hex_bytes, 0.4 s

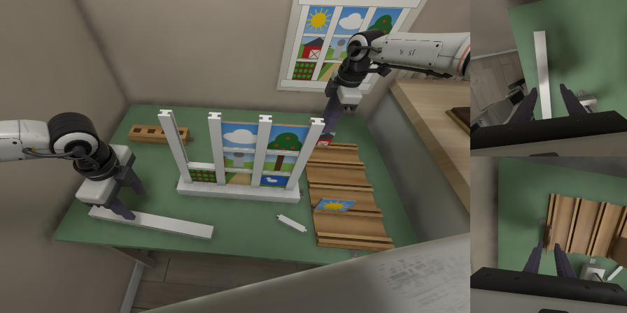R 305 480 492, 0 100 0, -8 0 -100, 30. L -266 502 223, -1 100 -1, 11 1 99, 60. Base. Head -12 53. Camera 1339, 0 80 60, 100 0 0

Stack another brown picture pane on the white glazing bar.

800800800800800800C496F97389917DF7F18C9889800800800800800
